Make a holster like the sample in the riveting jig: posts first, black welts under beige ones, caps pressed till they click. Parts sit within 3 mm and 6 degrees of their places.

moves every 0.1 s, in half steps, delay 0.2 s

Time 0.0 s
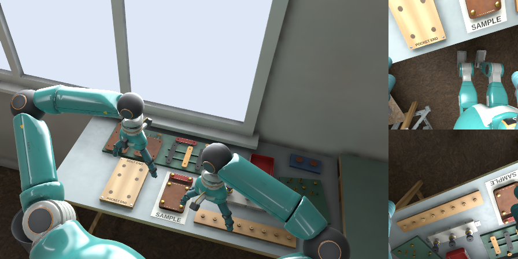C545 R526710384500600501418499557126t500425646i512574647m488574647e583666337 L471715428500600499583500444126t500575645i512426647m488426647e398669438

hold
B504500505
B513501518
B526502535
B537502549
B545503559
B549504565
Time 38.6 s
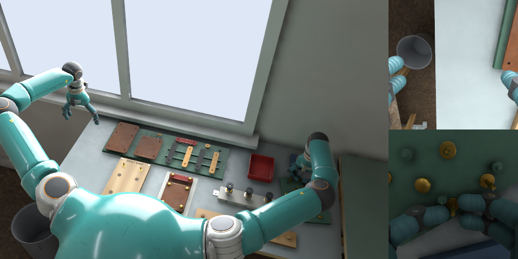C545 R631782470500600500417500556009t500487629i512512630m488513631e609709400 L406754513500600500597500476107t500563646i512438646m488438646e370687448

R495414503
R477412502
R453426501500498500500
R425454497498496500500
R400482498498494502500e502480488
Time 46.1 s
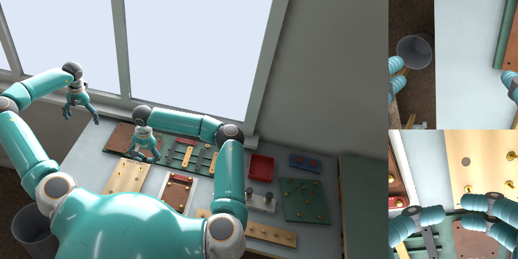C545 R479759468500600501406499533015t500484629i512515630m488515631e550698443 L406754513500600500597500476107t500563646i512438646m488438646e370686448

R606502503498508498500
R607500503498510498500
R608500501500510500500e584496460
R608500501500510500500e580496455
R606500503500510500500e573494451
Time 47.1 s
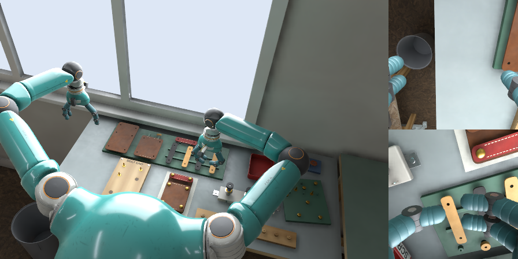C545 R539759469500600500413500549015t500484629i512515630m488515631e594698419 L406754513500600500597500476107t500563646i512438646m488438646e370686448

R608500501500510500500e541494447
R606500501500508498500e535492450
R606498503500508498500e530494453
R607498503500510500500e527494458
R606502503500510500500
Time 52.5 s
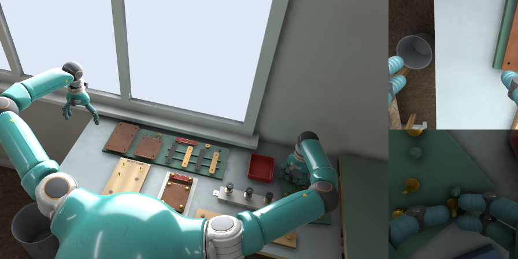C545 R621780470500600500428500570007t500487629i512513630m488511629e610707397 L406754513500600500597500476107t500563646i512438646m488438646e370687448

R469416500
R441438498500494500500
R413468497500492500500e501478494
R397490496500490500500e500486502
R393496497500490502500e494492509 Le498506500
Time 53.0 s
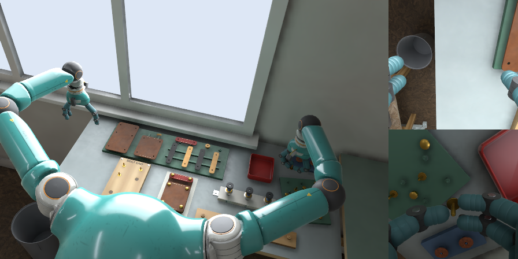C545 R614760469500600500426500568007t500487629i512513630m488511629e611699395 L406754513500600500597500476107t500563646i512438646m488438646e370687448

R391502494500490502500e493498517
R391500494500488500500e489498522
R393498497500488502500
R393500497500490502500m500500501
R391500496500490502500
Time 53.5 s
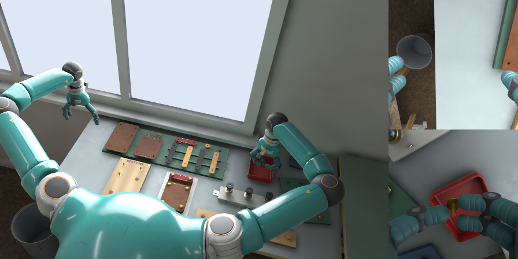C545 R584759468501600501420500560007t500487629i512513630m488511629e609697397 L406753513500600500597500476107t500563646i512438646m488438646e370687448

R391500494500490500500
R393500495500490500500e467500551
R393498497500490502500e463496552
R393498497500490502500
R393500495500488502500
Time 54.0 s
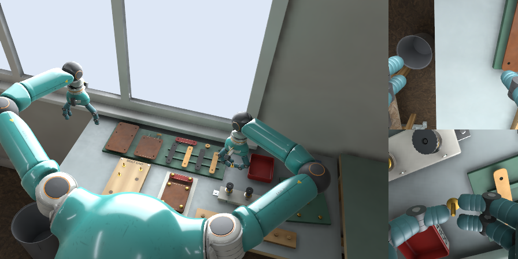C545 R551759467501600501414500551007t500487629i512513630m488511630e600698412 L406754513500600500597500476107t500563646i512438646m488438646e370687448

R393500495500488502500
R393500495500490500500
R393500497500490500500e429500557
R391500496500490500500e426496552
R393500495500490500500e419496549
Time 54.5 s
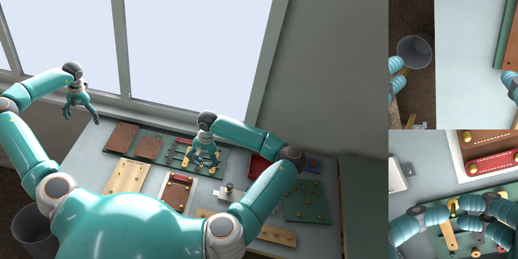C545 R524759465500600500410500543007t500487629i512513630m488511630e588699425 L406754513500600500597500476107t500563646i512438646m488438646e370687448

R393500495500490502500
R393500497500490502500
R393500497500488500500
R393500497502488500500
R393502495502490502500e406498520
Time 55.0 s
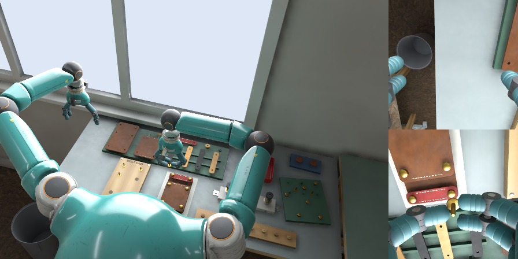C545 R494759464500600499406500534007t500487629i512513630m488511630e564699439 L406754513500600500597500476107t500563646i512438646m488438646e370687448

R405520495500492502500
R429548498500492500500
R458566498
R482570498
R498560500
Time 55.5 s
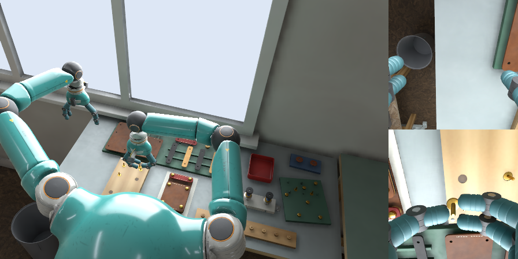C545 R467766463501600499403501524007t500487629i512513630m488511630e538704444 L406754513500600500597500476107t500563646i512438646m488438646e370687448

R500544500
R500528500
R500514498
R502506500
R502502500
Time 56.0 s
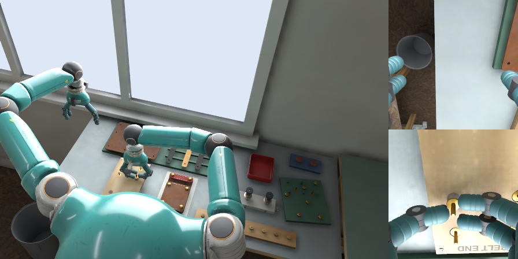C545 R466778463500600500403500524007t500487629i512513630m488511630e537711444 L406754513500600500597500476107t500563646i512438646m488438646e370687448

hold
R500500500
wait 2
R498504500
R498510502
hold
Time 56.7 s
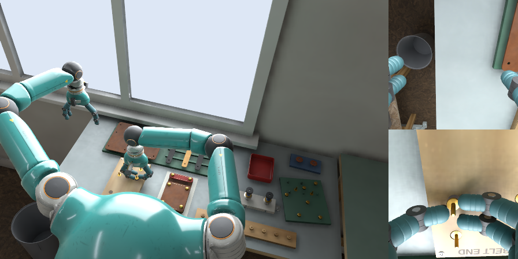C545 R466779463500600500403500524007t500487629i512513630m488511630e537711444 L406754513500600500597500476107t500563646i512438646m488438646e370687448

R500504500
R500502500
hold
Ri500499500
Rt500499500i500501500m500501500
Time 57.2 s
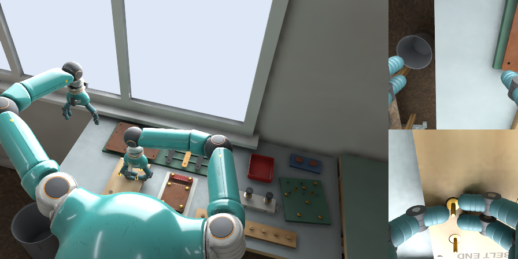C545 R465780463500600500403500524007t500487629i512513630m488511630e537712444 L406754513500600500597500476107t500563646i512438646m488438646e370687448

Rt500497500i500502500m500503500
Ri500503500
Ri500502500
Rt500498500m500502500
Rt500499500m500502500
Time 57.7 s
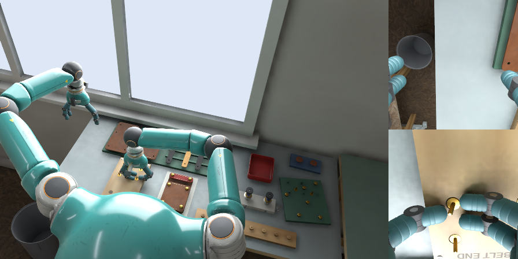C545 R465780463500600500403500524012t500485629i512515630m488513630e537712444 L406754513500600500597500476107t500563646i512438646m488438646e370687448

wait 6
R502498509
R505496517
R507498518e502492500
R506502511
R505504505
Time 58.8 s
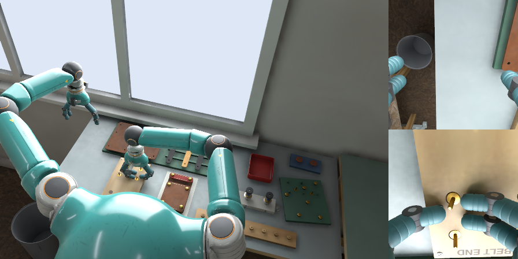C545 R466780465500600500403500524014t500484629i512515630m488515630e537712444 L406754513500600500597500476107t500563646i512438646m488438646e370687448

hold
R503500496
R503500496
R502500498
R502500498
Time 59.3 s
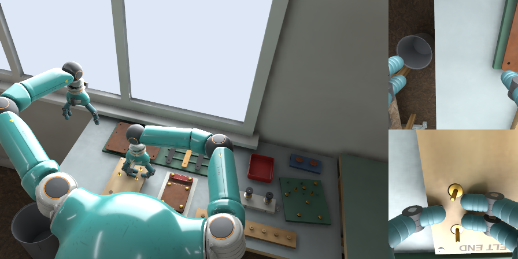C545 R467780466500600500403500524014t500484629i512515630m488515630e538711444 L406754513500600500597500476107t500563646i512438646m488438646e370687448

R500494500
R498484502
R496472499
R495468495
R494478489
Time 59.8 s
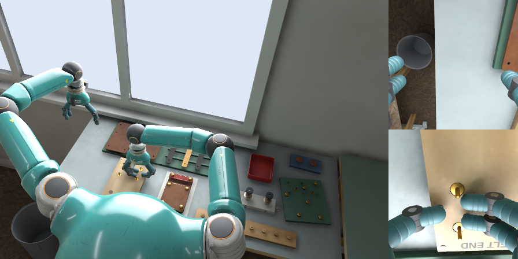C545 R467779466500600500403500524014t500484629i512515630m488515630e538711444 L406754513500600500597500476107t500563646i512438646m488438646e370687448

R493490486
R494498489
R495500493
hold
hold
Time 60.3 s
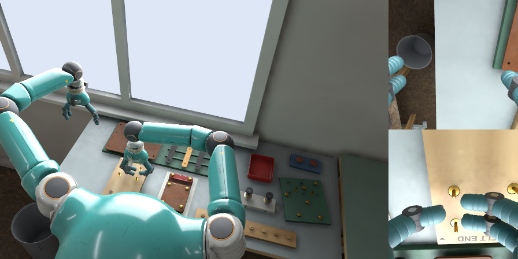C545 R466774463500600500403500524014t500484629i512515630m488515630e537708444 L406754513500600500597500476107t500563646i512438646m488438646e370687448

hold
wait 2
R500480500
R504458499
R518438500500502500500
R536430501500506500500e538454495
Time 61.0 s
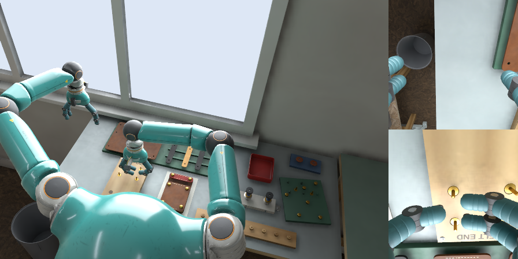C545 R466769463500600500403500524014t500484629i512515630m488515630e538706444 L406754513500600500597500476107t500563646i512438646m488438646e370687448

R567450499500516500500
R595476497500522500500
R609494497500524500500
R609498497500524500500
R609500495498524500500e593494466
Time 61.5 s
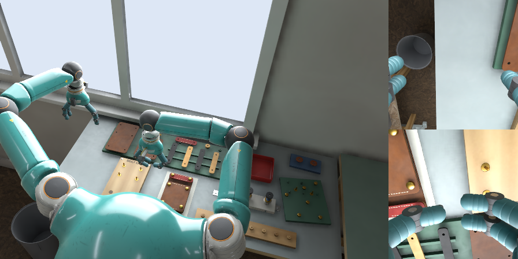C545 R483759463500600500407500536014t500484629i512515630m488515630e552699442 L406754513500600500597500476107t500563646i512438646m488438646e370687448

R609500497498524498500e590492459
R609502497498524498500e585494454
R609500497500524500500
R607500497500524500500
R607500497498524500500
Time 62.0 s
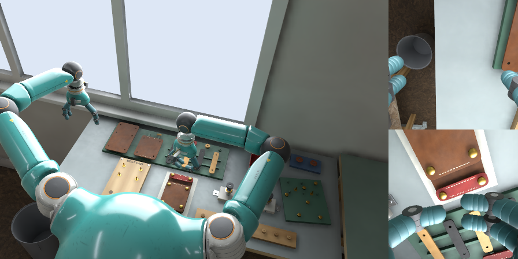C545 R516759462500600500419500559014t500484629i512515630m488515630e584698428 L406754513500600500597500476107t500563646i512438646m488438646e370687448

R609500497498524500500
R609500497500524498500e558488434
R609502497500524498500
R609500497500524500500
R609500497500524500500
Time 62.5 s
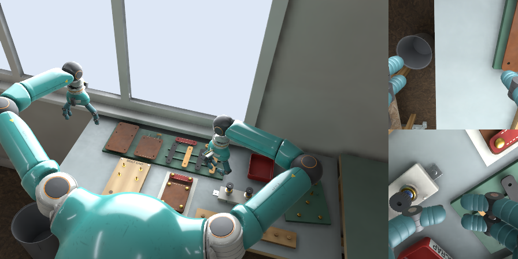C545 R544759461500600500433500574014t500484629i512515630m488515630e599697414 L406754513500600500597500476107t500563646i512438646m488438646e370687448

R609500497500524498500
R609502497498524498500
R606500499500524500500
R609500497500524500500e518492453
R609500497500524498500e511488464
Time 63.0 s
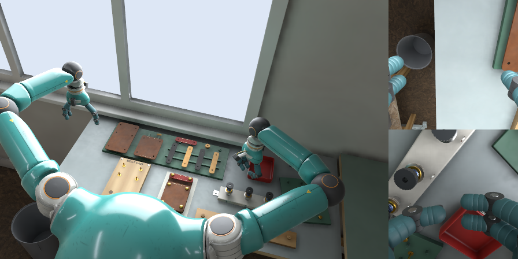C545 R574759460500600500452500588014t500484629i512515630m488515630e609696396 L406754513500600500597500476107t500563646i512438646m488438646e370687448

R609500497500524498500
R609500497500524498500
R609502497500524500500
R606504499500524500500
R596520497500522498500
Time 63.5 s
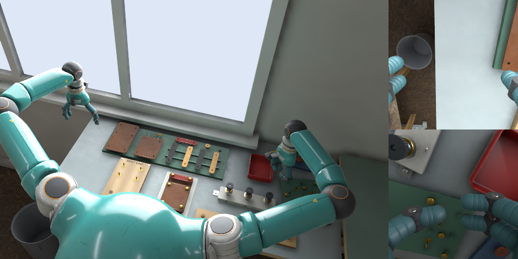C545 R604759460500600500474500597014t500484629i512515630m488515630e613695386 L406754513500600500597500476107t500563646i512438646m488438646e370687448

R578538497500518498500
R547556497500510498500
R520564500
R506552501
R500536500e501506506
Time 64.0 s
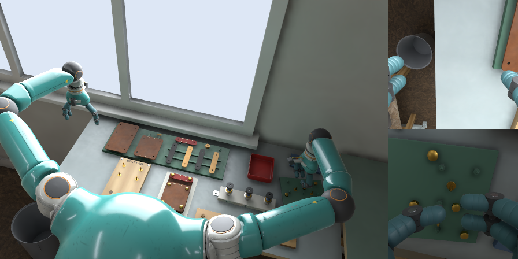C545 R625768459500600500489500599014t500484629i512515630m488515630e614699385 L406754513500600500597500476107t500563646i512438646m488438646e370687448

R500520500
R498510500
hold
hold
R500500500
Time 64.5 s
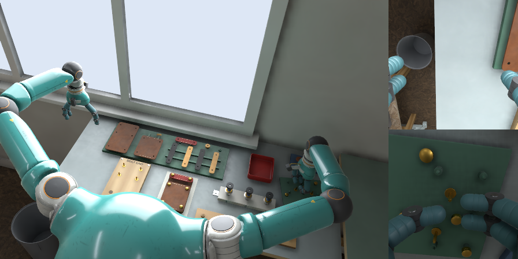C545 R625776459500600500489500599014t500484629i512515630m488515630e614701387 L406754513500600500597500476107t500563646i512438646m488438646e370687448

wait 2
R500508498
R501520496
R499528496
R498528498
R500520500
R500510500
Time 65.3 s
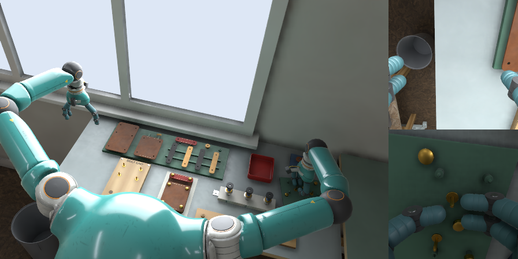C545 R625780458500600500489500599014t500484629i512515630m488515630e614703387 L406754513500600500597500476107t500563646i512438646m488438646e370687448

R500504498
Rt500499501i500501501m500501501
Rt500504501i500496501m500496501
R500502498
Rt500502500i500498500m500498500
Rt500502499i500499499m500499499
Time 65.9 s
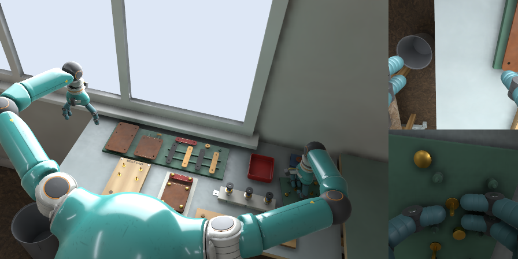C545 R625782459500600501489499599012t500485629i512514631m488514631e614703387 L406754513500600500597500476107t500563646i512438646m488438646e370687448

Rt500503498i500498499m500498499
R502502500
Rt500502499
hold
hold
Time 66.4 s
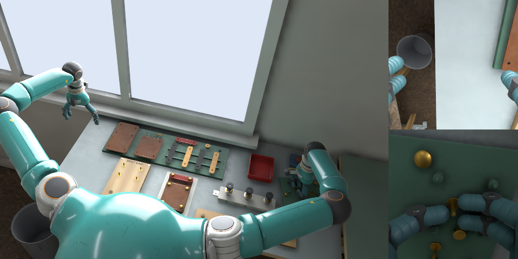C545 R625782458500600501489499599007t500487629i512513630m488511630e614703387 L406754513500600500597500476107t500563646i512438646m488438646e370687448

hold
R500488500
R500468500
R500438500
R496416501t500501500
R478412500498496500500
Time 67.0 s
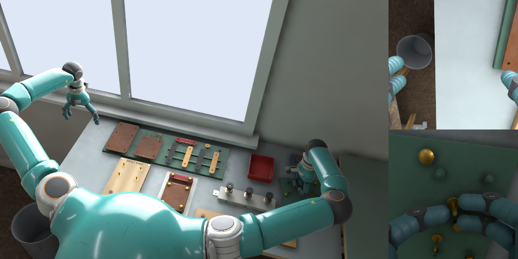C545 R625777458500600500489500599007t500488629i512513631m488511630e614702386 L406754513500600500597500476107t500563646i512438646m488438646e370687448

R453426499498490500500
R425456497500484500500
R401482494500478502500
R391496492500474502500
R391498492500474502500e496494511
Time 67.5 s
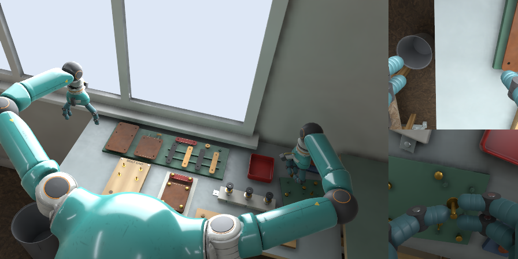C545 R612759458501600500480500598007t500488629i512513630m488511630e614696383 L406754513500600500597500476107t500563646i512438646m488438646e370687448

R391500492500476502500e494494517
R391500494500476502500e490498531
R391500494500476500500
R391500492500476500500
R391498494500476502500
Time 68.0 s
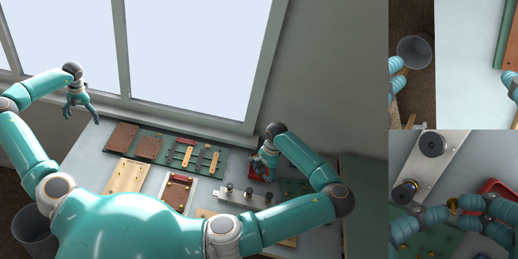C545 R582759456500600500457500590007t500488629i512513630m488511630e613694387 L406754513500600500597500476107t500563646i512438646m488438646e370687448

R391500492498476502500
R391500492500476502500
R391500494500476502500e464502566
R391500494500476502500
R391500492500474500500
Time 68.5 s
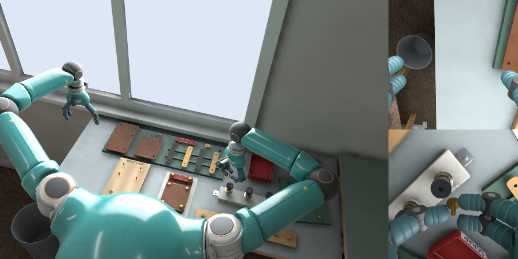C545 R551759454500600500437500578007t500488629i512513630m488511630e607697401 L406754513500600500597500476107t500563646i512438646m488438646e370687448

R391500492500474500500
R391500494500476502500
R393500495500476502500e425498569
R393500493500476502500e420496563
R391498492500476502500
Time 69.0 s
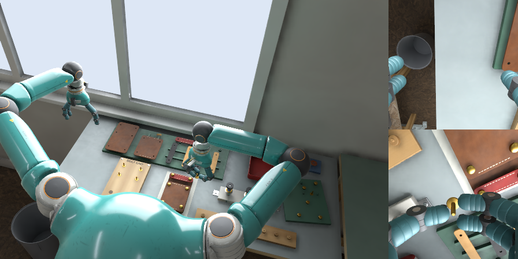C545 R518759452500600500419500559007t500488629i512513630m488511630e588698425 L406754513500600500597500476107t500563646i512438646m488438646e370687448

R391500494500476500500
R393500495502476500500
R391500492502476502500
R391500492500476502500
R391500494500474500500e397494524
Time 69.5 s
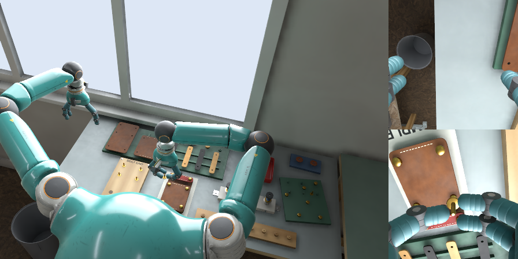C545 R491758450500600500409500540007t500488629i512513630m488511630e567699438 L406754513500600500597500476107t500563646i512438646m488438646e370687448

R391500494502474500500
R391500494502476502500
R393502493500476502500
R397506494500476502500
R413532495502480500500
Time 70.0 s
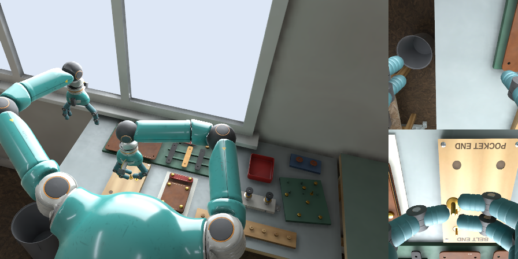C545 R460759448500600500402500518007t500488629i512513630m488511630e538699444 L406754513500600500597500476107t500563646i512438646m488438646e370687448

R438556496502486500500
R468568498
R492568500e492532498
R500554500
R500536498
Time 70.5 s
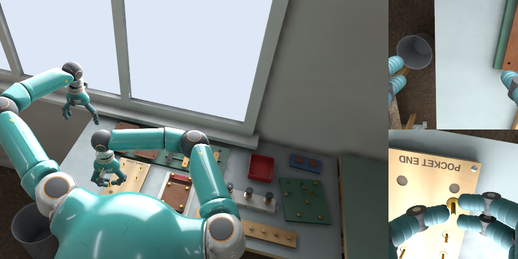C545 R443771447501600500400501504007t500488629i512513630m488511630e517706442 L406754513500600500597500476107t500563646i512438646m488438646e370687448

R500522500
R500512500
Ri500497499
hold
hold
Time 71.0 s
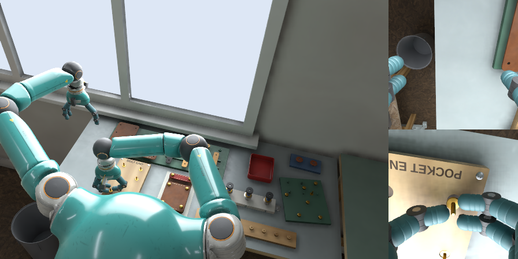C545 R443779447500600500400500505007t500488629i512512630m488511630e517711442 L406754513500600500597500476107t500563646i512438646m488438646e370687448

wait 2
R500504502
R498510502
hold
R500504502
hold
R500502500i500498499
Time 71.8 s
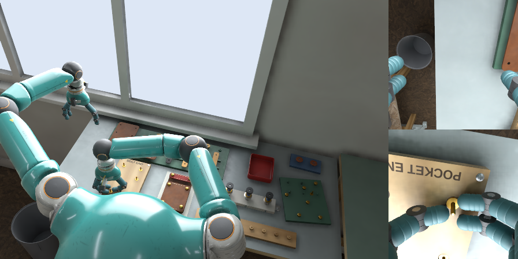C545 R443780447500600500400500504007t500487629i512512631m488511630e516712442 L406754513500600500597500476107t500563646i512438646m488438646e370687448

Rt500501500i500499500
Rt500499500i500501500m500501500
Rt500497500i500502500m500503500
Rt500496500i500504500
Rt500497500i500503500m500503500
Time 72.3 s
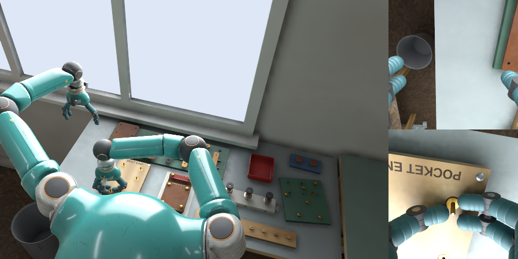C545 R443780447500600500400500505008t500487630i512512631m488511630e516712442 L406754513500600500597500476107t500563646i512438646m488438646e370687448

hold
hold
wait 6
R500480500
R500456500
R504430501
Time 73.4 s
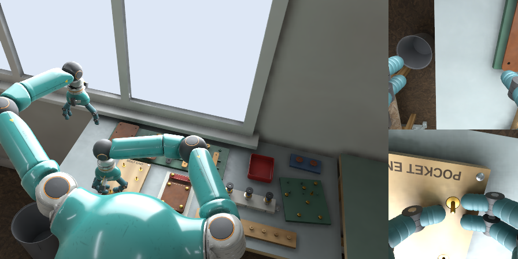C545 R443780447500600500400500505014t500484630i512516631m488514630e516712442 L406754513500600500597500476107t500563646i512438646m488438646e370687448

R510414500m500501501
R532422502500510500500e538450506
R558444504500520500500
R583470504498526500500
R599492504498532500500
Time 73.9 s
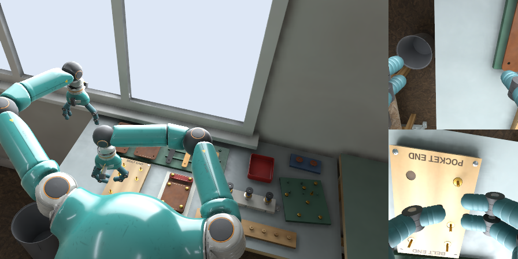C545 R446762447500600500400500508015t500484629i512516631m488515630e521702443 L406754513500600500597500476107t500563646i512438646m488438646e370687448

R607500503500534500500
R607500503500534500500e608492491
R607500505498534498500
R607502505498534498500
R605502505498532500500
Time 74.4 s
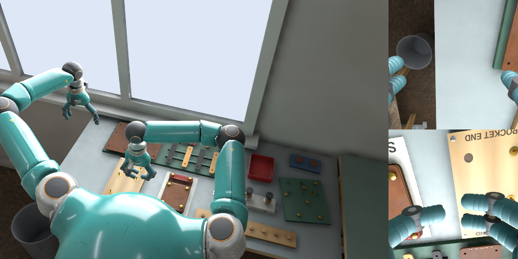C545 R473758448499600501407499536015t500483630i512516631m488515631e548699443 L406754513500600500597500476107t500563646i512438646m488438646e370687448

R607500503498532500500
R607500503498534498500
R605500505500534498500e588492448
R605500505500534498500e588488440
R605500505498532500500e580494437
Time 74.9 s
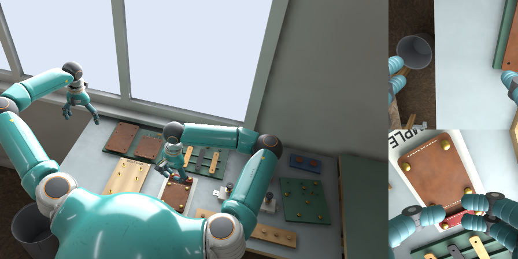C545 R506759450500600500425500567015t500483630i512516631m488515631e581698430 L406754513500600500597500476107t500563646i512438646m488438646e370687448

R605500505498532500500e575494431
R605500505500534498500
R607500505500534498500
R607502503500532500500
R605500505500532500500
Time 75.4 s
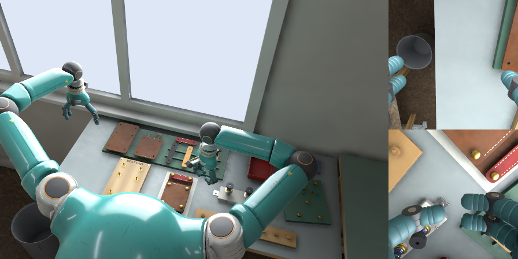C545 R535758451500600500450500587015t500483630i512516631m488515631e601697411 L406754513500600500597500476107t500563646i512438646m488438646e370687448

R605500505500534498500
R607500505500534498500e530488435
R607500505500534498500e522484441
R605500505498534498500
R605502505498532500500
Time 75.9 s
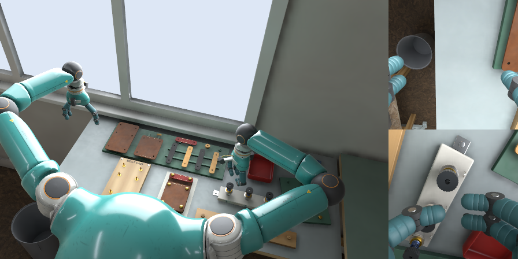C545 R562759452500600500477500597015t500483630i512516631m488515631e610695395 L406754513500600500597500476107t500563646i512438646m488438646e370687448

R607500505500532500500
R607500505500534498500
R607500505500534498500
R605500505500532498500
R605500505500532498500
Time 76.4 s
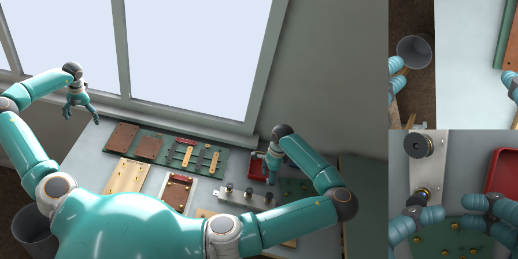C545 R592759454500600500510500600015t500483630i512516631m488515631e614694383 L406754513500600500597500476107t500563646i512438646m488438646e370687448

R607502503500534498500
R607502503500534498500
R603504504500532498500e497504514
R589520506500528498500e496508520
R571540504500524498500
